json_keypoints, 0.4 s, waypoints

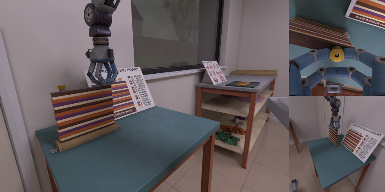R 806 -90 1053, 0 0 -100, -1 -100 0, 17, tips 19 -16 131, 18 17 131, -18 4 127, -18 -6 127. Base. Camera 385 331 1132, 48 -85 -23, -87 -49 -4
{"arm": {"points": [806.9, -90.1, 1173.3, 806.5, -71.3, 1053.3, 806.2, -108.3, 1053.2], "thumb": [18.9, -15.9, 130.8], "index": [18.4, 17.1, 131.1], "middle": [-18.4, 4.5, 127.1], "ring": [-18.4, -6.1, 127.4]}, "base": [0.0, 0.0, 0.000]}

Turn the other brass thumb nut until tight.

{"arm": {"points": [806.8, -89.3, 1172.9, 806.5, -69.5, 1052.9, 805.9, -108.6, 1052.8], "thumb": [18.9, -17.9, 130.9], "index": [18.4, 17.3, 131.1], "middle": [-18.4, 5.5, 127.2], "ring": [-18.4, -7.2, 127.5]}, "base": [-0.1, -0.1, 0.000]}
